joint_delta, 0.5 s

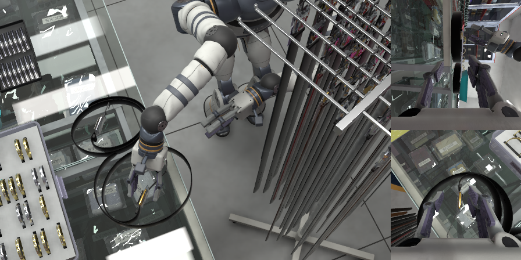R joints 155 -5 -67 81 -114 52 -33, 521 -533 94, 44 -35 -83, -62 -78 0, 54. L joints 83 0 107 100 29 29 118, 388 -287 30, 26 -96 -11, 2 -10 99, 54. Torso joints 354. Camera 1025 -557 1559, -39 14 -91, 36 93 -1

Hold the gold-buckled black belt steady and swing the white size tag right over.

R483526493473505488517500 L501499500500501500500500
